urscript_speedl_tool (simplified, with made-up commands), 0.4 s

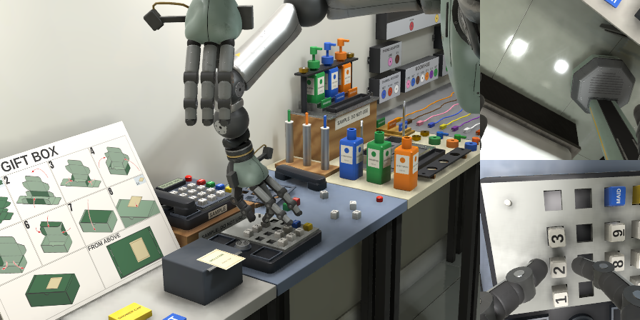R 17 678 1654, 22 97 8, 80 -14 -59, 20, tips 0 -20 145, 23 92 137, 0 18 147, -23 98 134. L -40 273 1098, 0 100 0, 16 0 99, 126, tips 0 76 145, 23 -74 147, 0 -74 147, -23 -74 147. Base. Camera 743, -1 31 95, 100 3 0

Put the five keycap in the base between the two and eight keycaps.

right: speedl(in_tool([0.256, -0.004, 0.004, 0.18, -0.05, -0.81]), a=5)
right: rq_move(203)
right: set_thumb([0.000, -0.001, -0.002])
right: set_index([0.000, 0.024, -0.016])
right: set_middle([0.000, 0.008, -0.001])
right: set_ring([0.000, 0.010, -0.010])
left: speedl(in_tool([-0.002, 0.002, -0.001, 0.00, 0.00, 0.00]), a=5)
left: rq_move(0)
left: set_thumb([0.000, 0.000, 0.000])
left: set_index([0.000, 0.000, 0.000])
left: set_middle([0.000, 0.000, 0.000])
left: set_ring([0.000, 0.000, 0.000])
set_base([0.000, 0.000, 0.000])
